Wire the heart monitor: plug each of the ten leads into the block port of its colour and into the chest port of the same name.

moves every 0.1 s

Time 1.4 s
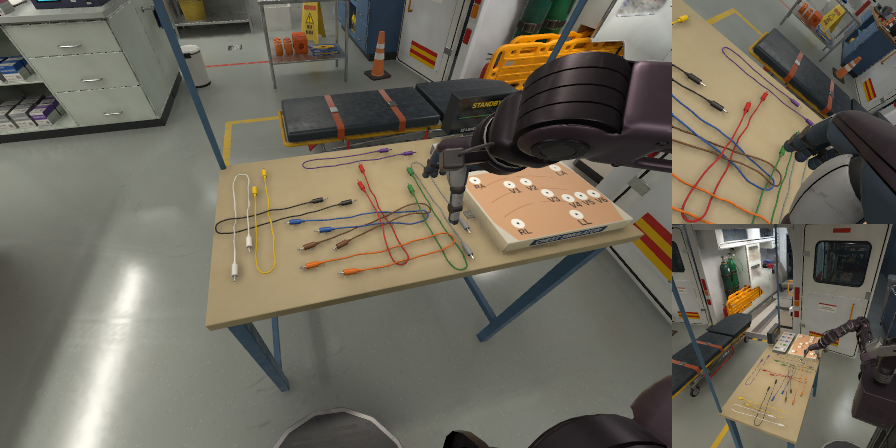C549 R540566328500600500488500599081t513490603i518589604m503590605r489590602l476588586e605522276 E493549

R499500500
Rm500499500
Ri498500500m500484499r500491501l500498501
Ri496500500m500463488r500464495l502480506
Ri496500500m501453468r502446473l505455497
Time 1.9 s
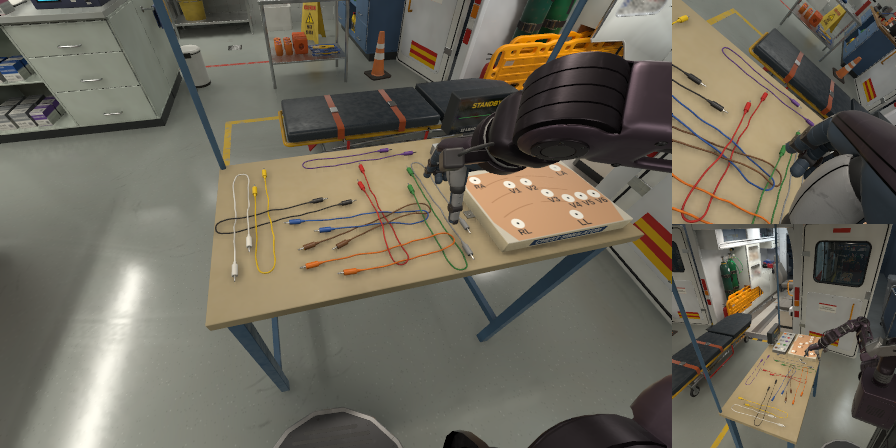C549 R540566328500600500488500599073t513490603i515589604m503561599r489565601l477575591e605522276 E493549

Ri497500500m502465463r502457456l506449473
Rl503468461
Rm501496489l502490471
Rm500499494l500500486
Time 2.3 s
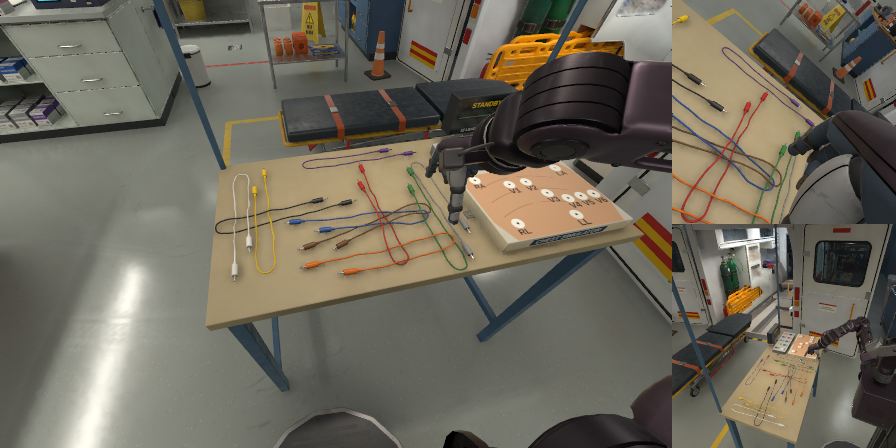C549 R540566328500600500488500599061t513489603i513589604m505536566r491533559l482532554e605522276 E493549

Rr500501496
R499497499m500500497l500501497
R499493499l500500499e501494499
R499486499e501486499
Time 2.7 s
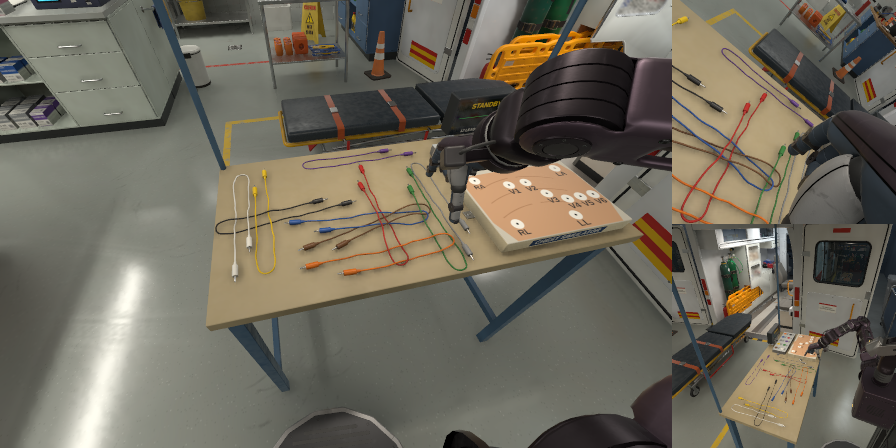C549 R540566328500600500488500599061t513489603i513589604m505536563r491534556l482533550e605523276 E493549

R498479500e501479500
R498473500e500476499
R499471500e500476499
R499472499e501477498
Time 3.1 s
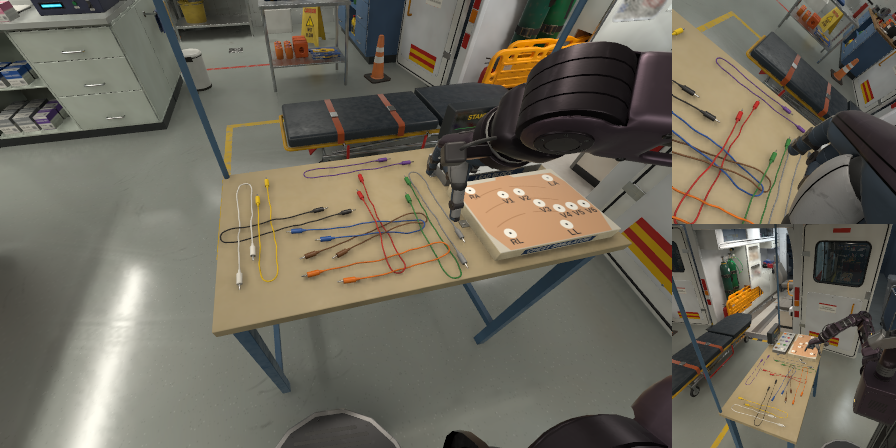C549 R540564328500600500488500599061t513489603i513589604m505536563r491534556l482532550e605522276 E493549

R499476499e501479499
R499478499e501479499
R499478500e501479500
R499477500e501478500
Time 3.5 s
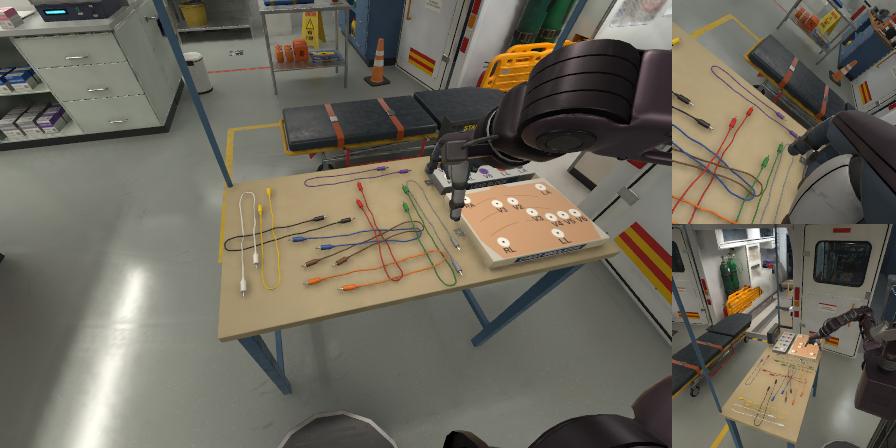C549 R540564328500600500488500599061t513489603i513589604m505536563r491534556l482532550e605522276 E493549

R499477500e501477500
R499475499e501475499
R499475499e501475499
R498475499e501476499
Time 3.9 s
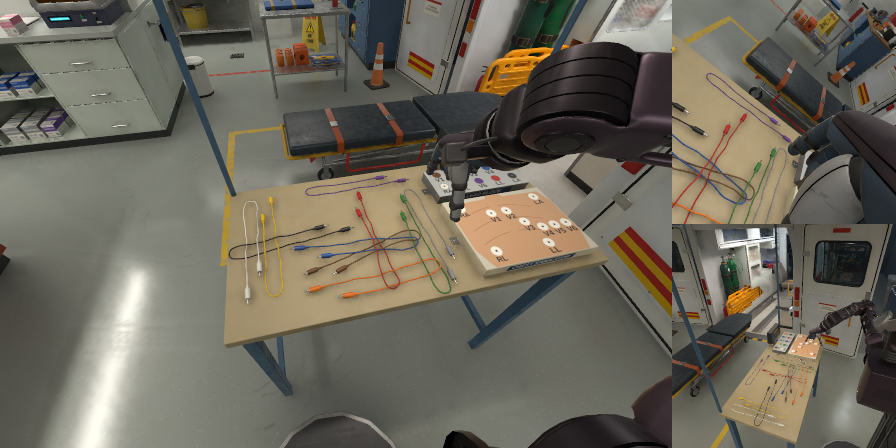C549 R540564328500600500488500599061t513489603i513589604m505536563r491534556l482532550e605523276 E493549

R498478500e501478500
R499483500e501481500
R499491500
hold
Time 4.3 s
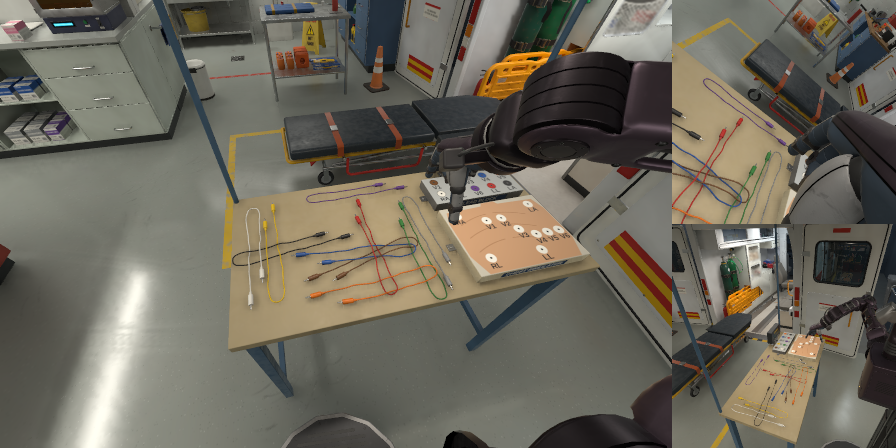C549 R540566328500600500488500599061t513489603i513589604m505536563r491534556l482532550e605522276 E493549

hold
hold
hold
B501499500
B505494501
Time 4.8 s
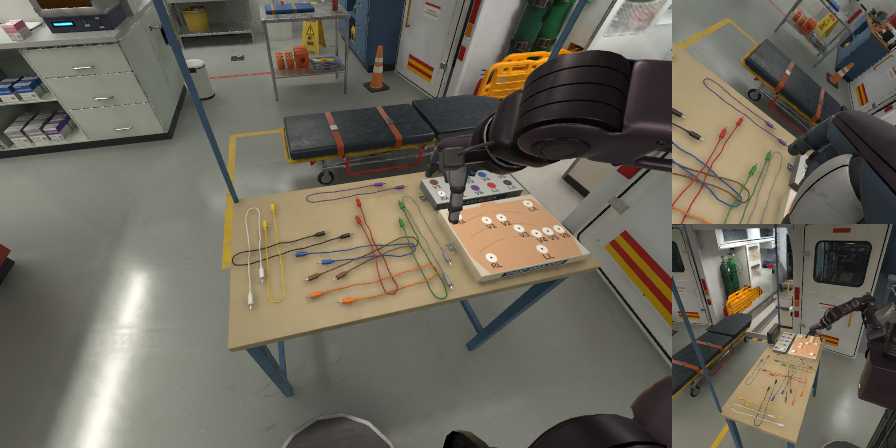C549 R540566328500600500488500599061t513489603i513589604m505536563r491534556l482532550e605522276 E493549

B512486503
B521477505
B528469506
B534462507
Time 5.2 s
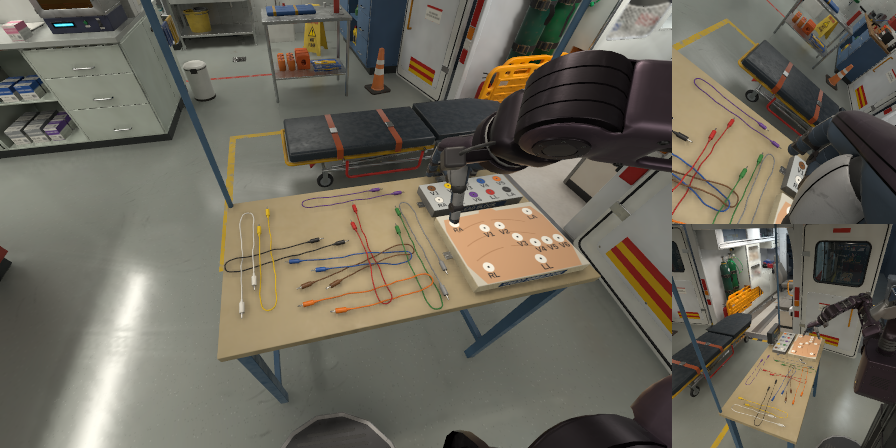C549 R541565329500600500488500599061t513489603i513589604m505536563r491534556l482532550e606522277 E493549

B539455508
B542453509
B544450509
B545450509
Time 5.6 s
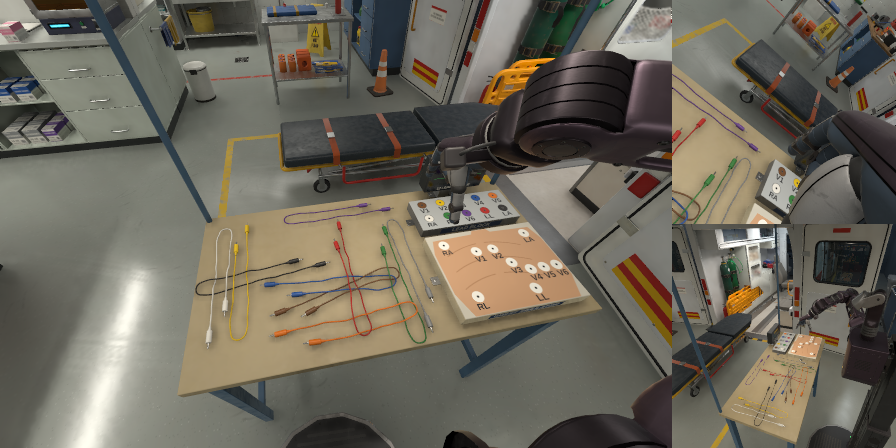C549 R540566328500600500488500599061t513489603i513589604m505536563r491534556l482532550e605522276 E493549

B544451509
B542453509
B538457508
B532464507
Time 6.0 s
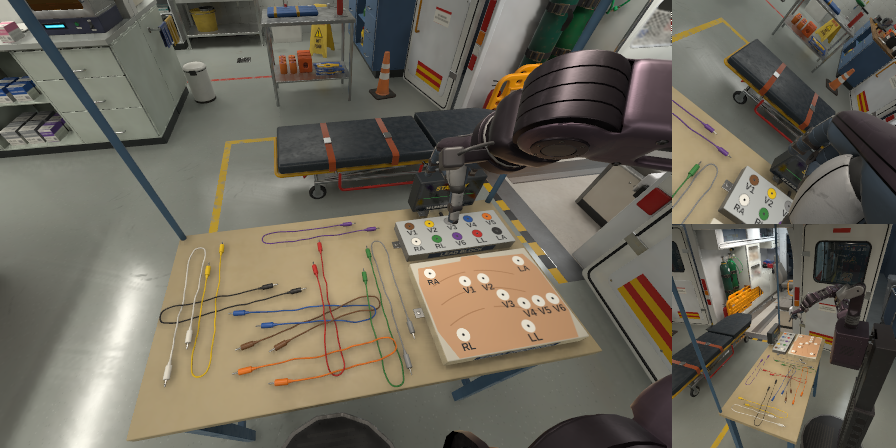C550 R540566328500600500488500599061t513489603i513589604m505536563r491534556l482532550e604522276 E493549

B526471506
B518479504
B511487502
hold
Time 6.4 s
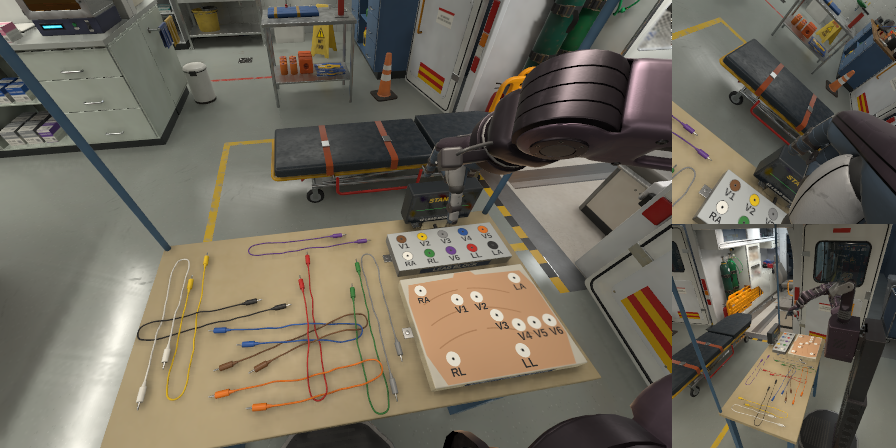C550 R540566328500600500488500599061t513489603i513589604m505536563r491534556l482532550e604521275 E493549

hold
hold
hold
hold
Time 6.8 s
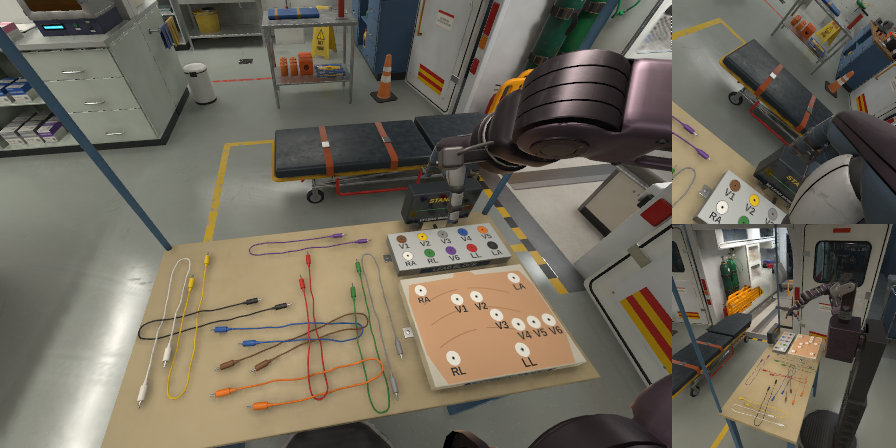C549 R540565328500600500488500599061t513489603i513589604m505536563r491534556l482532550e605522277 E493549

hold
R498499501
R494498505503499502500
R490497512506499505500
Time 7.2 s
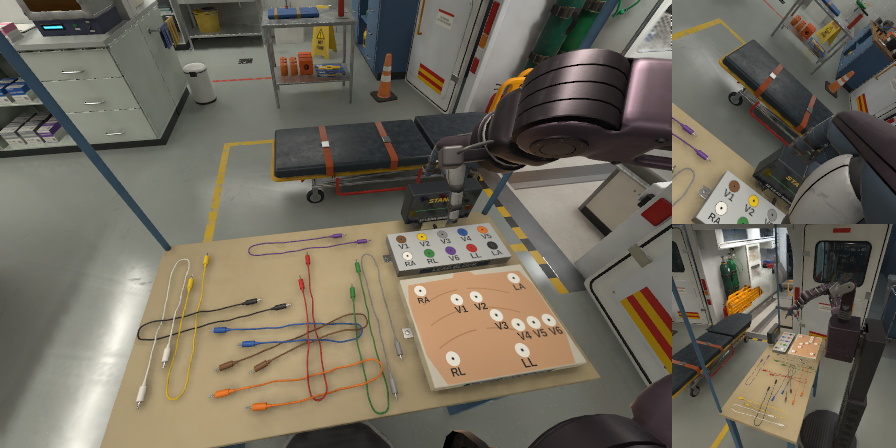C549 R540565329499600501488499599061t513489603i513589604m505536563r491534556l482532550e605522277 E493549

R486496519509498508500
R481494526512496511500
R477492531514494513500
R472489533517491515500e497506509
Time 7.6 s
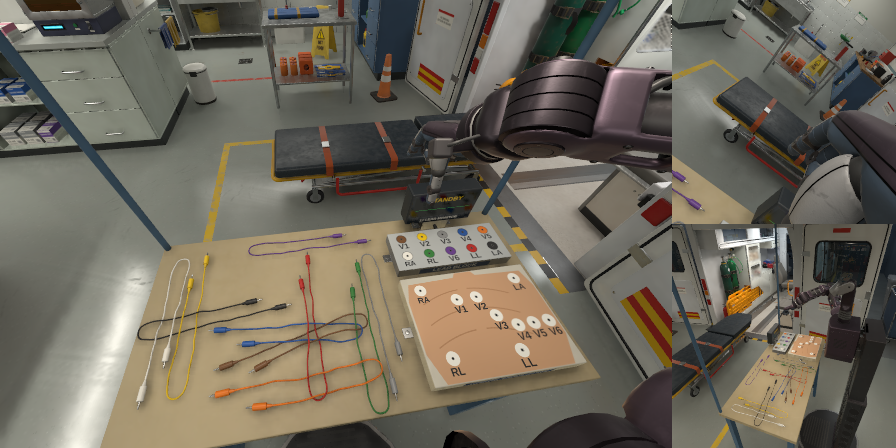C549 R533563339485598515484483597061t513489603i513589604m505536563r491534556l482532550e604523279 E493549

R468488532518488517500e497507510
R465488528519484518500e496509511
R464490522518480517500e497513512
R462495514517475516500e497515513
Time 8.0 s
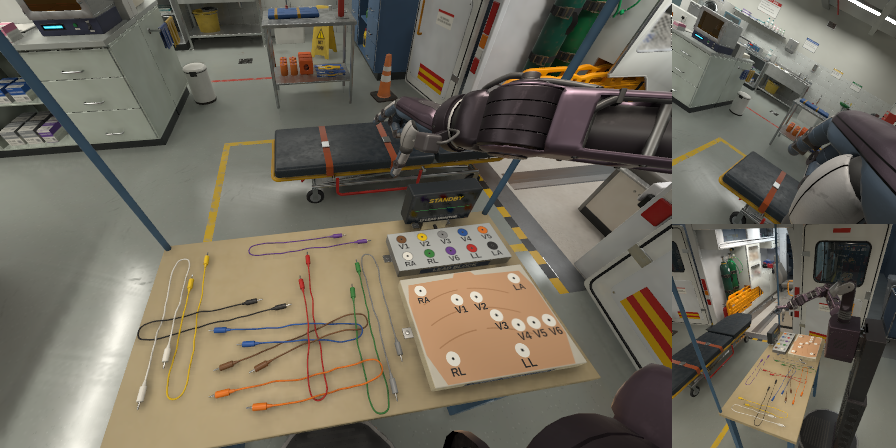C549 R520558351460586531473457586061t513489603i513589604m505536563r491534556l482532550e602526284 E493549

R462502503515471514500e496517514
R464512490512467510500e495518514
R469523478508464506500
R476535467504461501500e495521513
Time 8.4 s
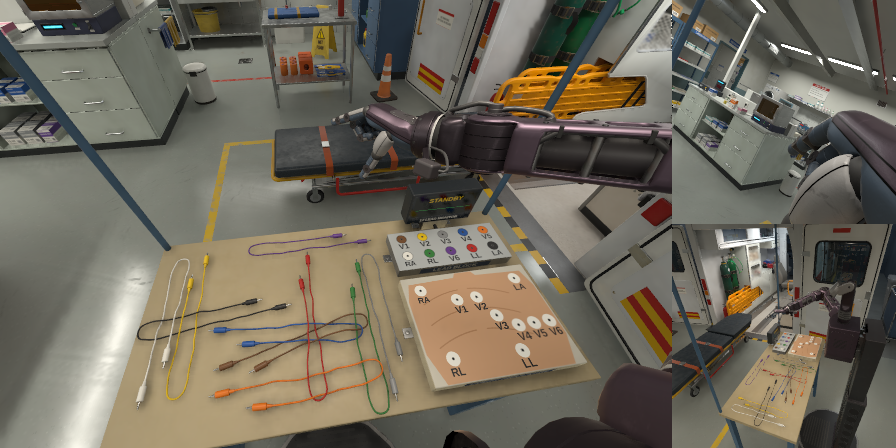C549 R507560350439575525453440564061t513489603i513589604m505536563r491534556l482532550e600532290 E493549

R486547458500460496500e495522512
R497557452495460490500e495522511
R509563449492461486500e495522510
R521565449489463482500e496521508
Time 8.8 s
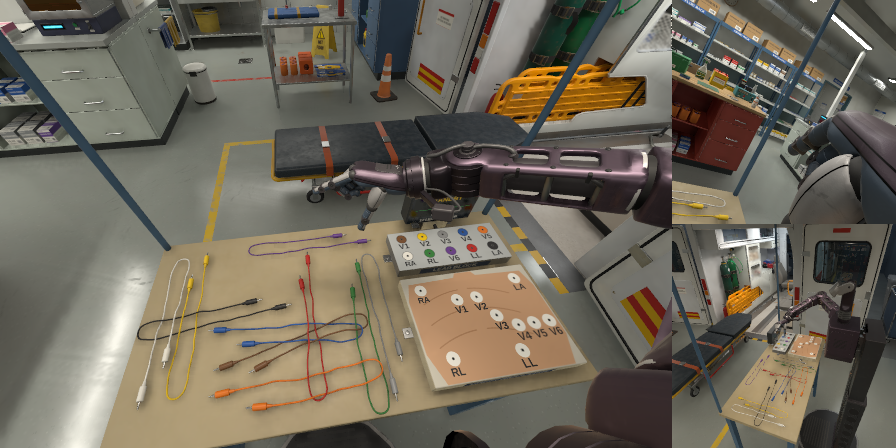C549 R504582330442580486420447528061t513489603i513589604m505536563r491534556l482532550e598541294 E493549

R531564451488466479500e494519508
R537559456487469477500e495518507
R541553461488473477500
R542544467488477478500
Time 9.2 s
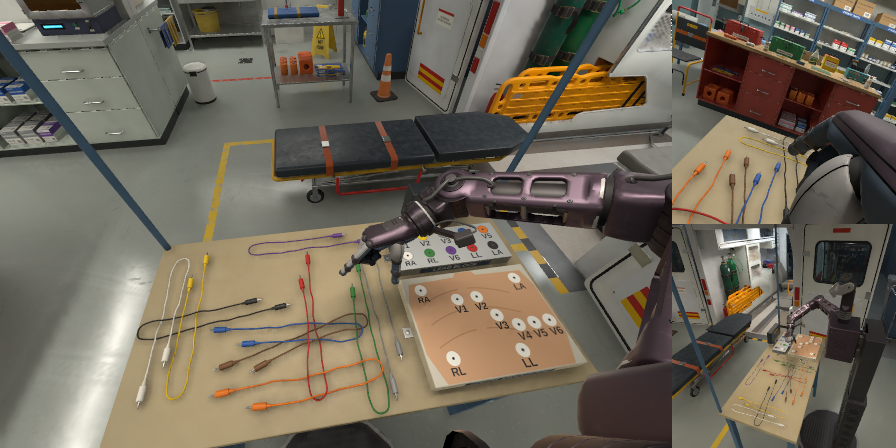C549 R518605312478587455403474497061t513489603i513589604m505536563r491534556l482532550e596547297 E493549

R539536473490481479500
R533526479492485482500
R525518486494489486500
R517511491496493490500
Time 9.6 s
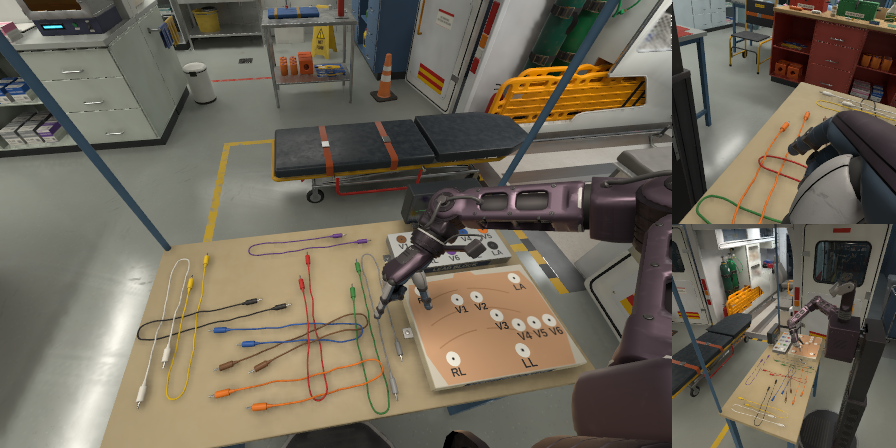C549 R533617304509582444402496478061t513489603i513589604m505536563r491534556l482532550e593548299 E493549

R508505495498496495500
hold
hold
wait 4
R498499499
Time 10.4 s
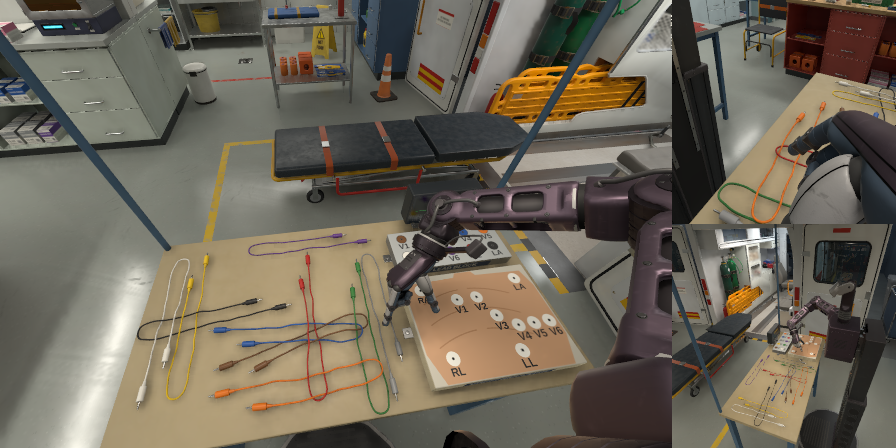C549 R535618303514581443403500475061t513489603i513589604m505536563r491534556l482532550e592548300 E493549

hold
hold
hold
R499515500t500506501i500494501
R498531501t500510499i500489497
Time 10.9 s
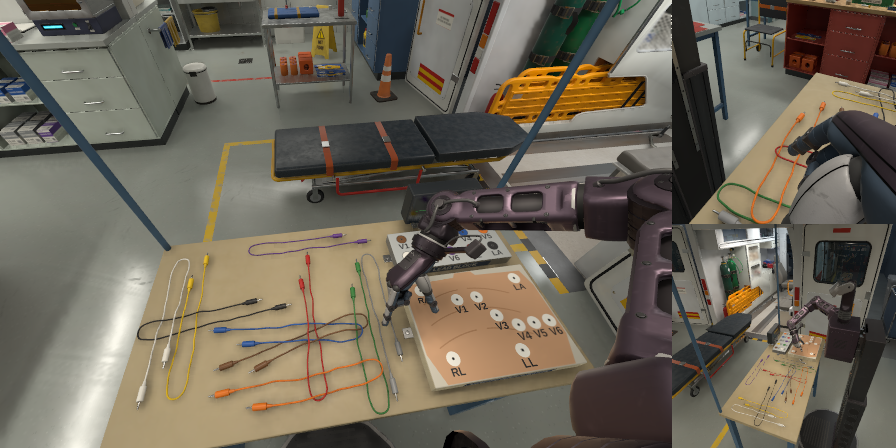C549 R535619303514581443403500475059t513491604i513587604m505536563r491534556l482532550e592549301 E493549

R497546502t500512495i500486491
R497552504t500513489i500487487
R497554504t500511488i500490490
R498552503501500499500t501511491i501490495
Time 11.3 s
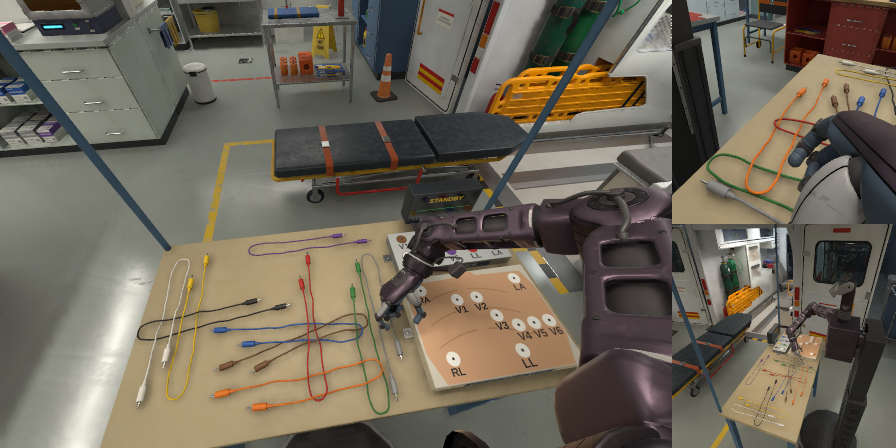C549 R534639304514580442403499475032t513508595i513569593m505536563r491534556l482532550e585561304 E493549

R498539502t501510496i501492499
R498526501t500510497i501491497m500500499r500500499l501500499
R498512500t500503500i500498500m500501500l501500500
R499505499t500501500m500501500
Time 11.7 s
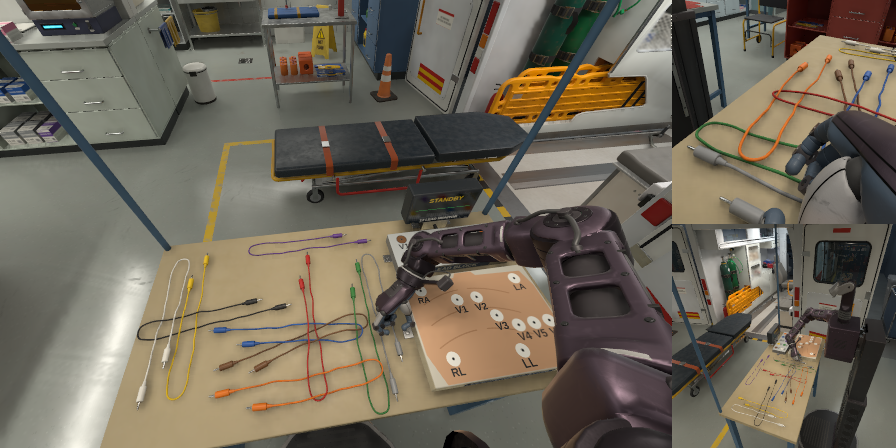C550 R534651305515581443403500475017t514518590i514559590m505537562r491534555l482532550e580569306 E493549

Rm500500501
Rt500505499i501493498m500499499l500500499
Rt500501500i500500501m500499500l500501500
R500498500500497500500t501504500i501496500
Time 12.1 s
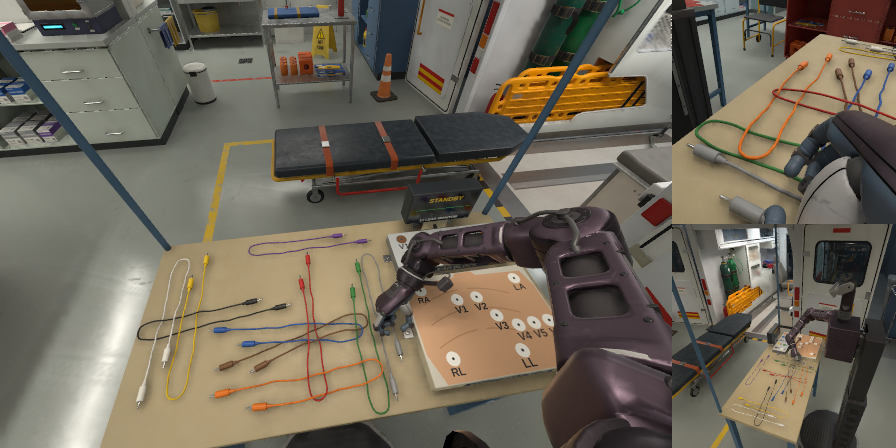C549 R534651305515581443403500475014t514520590i514557591m505536562r491534555l482533550e580569306 E493549

R501495500500492500500t501501501i500501501
R502496500500487500500t500507498i501491497m500500499r500500499l500500499
R502500499500484500500t500502500i500499500m500501500r500500501l500499500
R502503499500485500500t501510496i502490496m500500499r500500499l500500499
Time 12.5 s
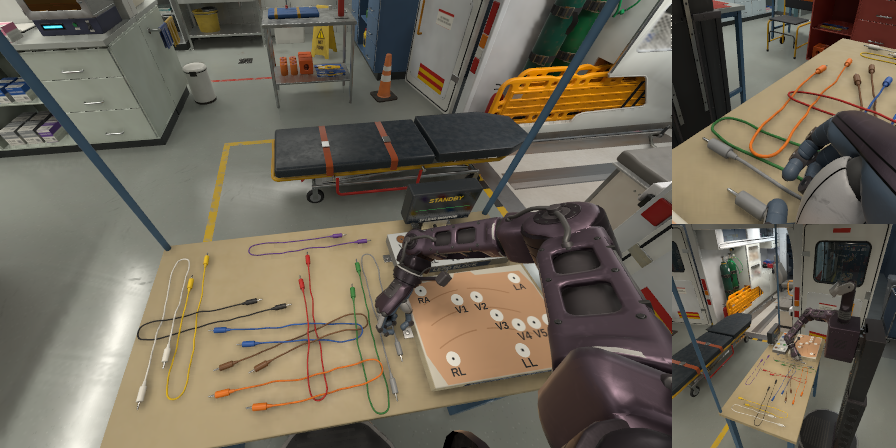C549 R535650305523581446408500461007t514525590i515553590m505536562r491534555l482533550e577569308 E493549

R501504499500489500500t500499501i499503502m500500501r500500501l500500501
R501502499500494500500
R500501499500497500500i499505502
hold
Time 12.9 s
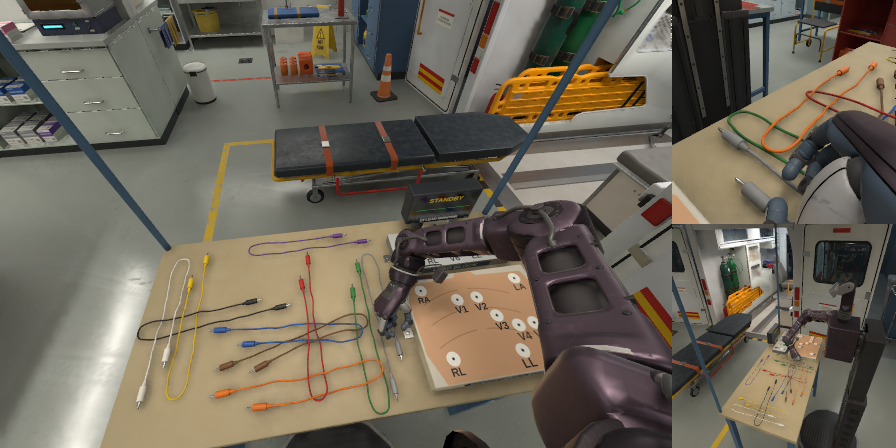C549 R536651305528581448413500452009t514525590i514555592m505536562r491534556l482533550e574570309 E493549

hold
Rt500499500
R499500497t500505500i500495500
R500502488
R501507479i500495500
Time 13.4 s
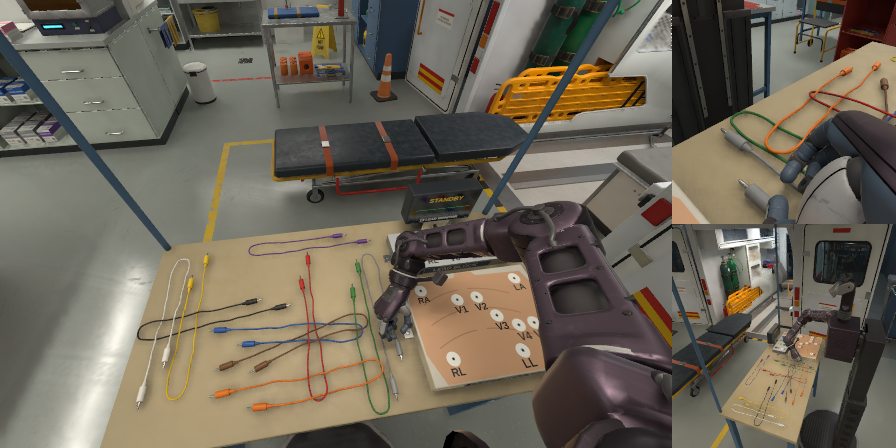C550 R536652303529581449413500451003t514528591i515551592m505536562r491534556l482533550e575570309 E493549

R501515482i501495500
R500522490i500495500
R499522498t500501500i500495500
R498518499t500503500i500495500
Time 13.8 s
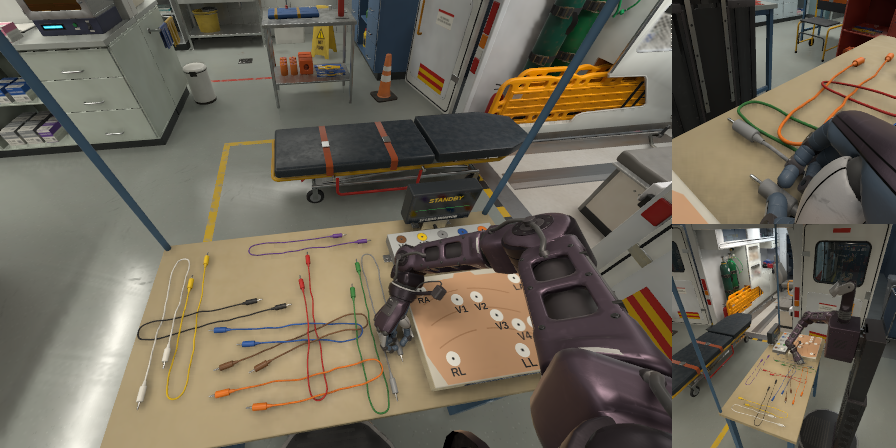C549 R536659300528581448413500451003t516527591i515547592m505536562r491534556l482533550e574574308 E493549

R500513500t499501499i500499500
Rt499505497i501495497m500500498r500500498l501500498
Rt499507497i501494496m500500497r500500497
hold
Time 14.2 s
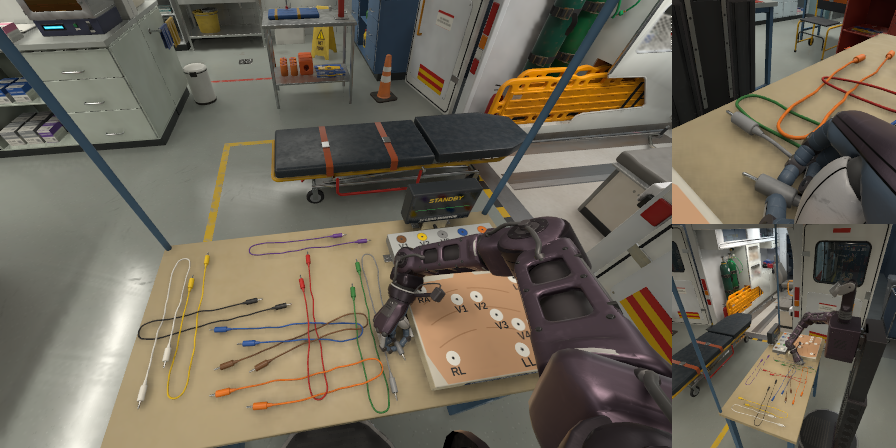C549 R536660300528582449413499451003t516527591i515547592m505536560r491534554l482533549e573576308 E493549

Rm500500497l500500498
Rm500500497r500500498l500500498
hold
Rm500500497r500500498l500500498
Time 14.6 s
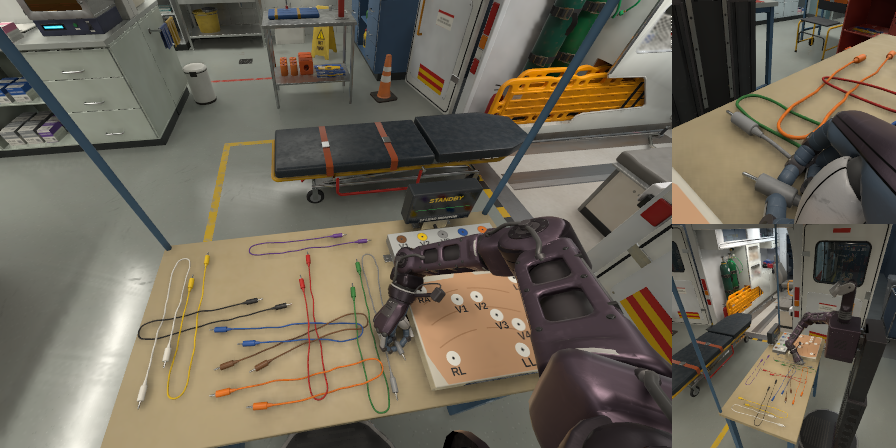C549 R536660300528582449413499451002t516527591i515547592m505536557r491534553l482533547e574576308 E493549

R501504500
R499501497t500509496i502492496r500500498l500500498
R495497490t500512495i502489494m500501498r500500498
R493496485r500500498l500501498
